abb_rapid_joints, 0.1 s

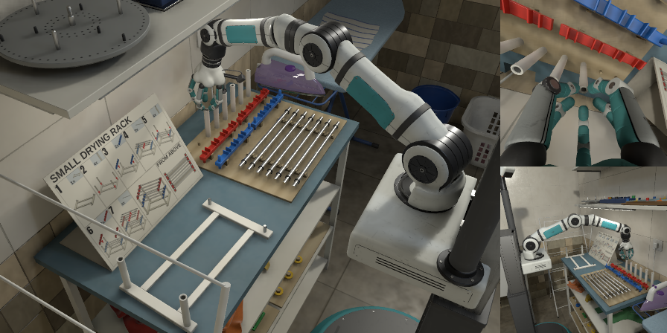R joints 14 60 50 7 62 -76, 798 -160 1006, 16 7 -99, 51 85 14, 33, tips 0 -24 146, 23 -7 146, 14 20 146, -15 20 146, -23 -8 147. Torso joints 746. Base. Camera -2 918 1921, 38 -64 -67, -86 -51 0
MoveAbsJ [14.3,59.9,49.9,6.8,62.5,-76.0], vmax, fine, tool0;
g_MoveTo 32.6;
Set_thumb [0.0,-24.1,146.3];
Set_index [23.0,-7.2,146.0];
Set_middle [14.4,19.6,146.1];
Set_ring [-14.5,19.7,146.2];
Set_little [-22.6,-7.7,146.7];
Set_torso [745.7];
Set_base [0.0,0.0,0.0];

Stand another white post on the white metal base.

MoveAbsJ [14.3,60.2,50.0,6.8,62.1,-76.0], vmax, fine, tool0;
Set_index [23.1,-7.8,146.4];
Set_middle [14.4,19.4,146.1];
Set_ring [-14.8,19.8,146.3];
Set_little [-22.5,-7.7,146.8];
Set_base [-0.1,0.2,0.0];
